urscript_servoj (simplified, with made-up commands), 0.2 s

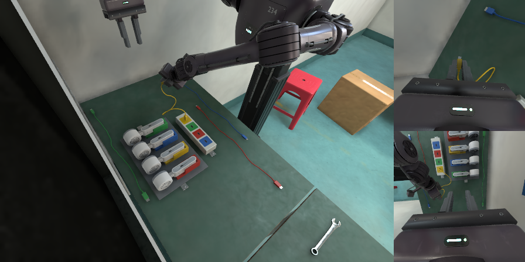R joints 133 13 -132 62 -75 60 44, 596 -134 402, 0 22 -97, 100 0 0, 29. L joints 101 2 -127 91 -8 6 36, 451 -210 137, 5 -72 -70, -49 59 -64, 11. Torso joints 749. Base. Camera 826 454 734, -42 -45 -79, -79 61 7
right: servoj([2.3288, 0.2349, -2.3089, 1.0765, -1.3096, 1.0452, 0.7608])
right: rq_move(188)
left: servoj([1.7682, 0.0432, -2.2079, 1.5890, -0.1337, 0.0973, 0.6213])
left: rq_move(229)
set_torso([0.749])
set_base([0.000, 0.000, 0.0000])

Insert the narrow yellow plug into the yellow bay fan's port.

right: servoj([2.3292, 0.2353, -2.3087, 1.0760, -1.3114, 1.0451, 0.7591])
left: servoj([1.8031, 0.1939, -2.2276, 1.6196, -0.1460, 0.2103, 0.1548])
left: rq_move(255)
set_base([0.000, 0.000, -0.0006])
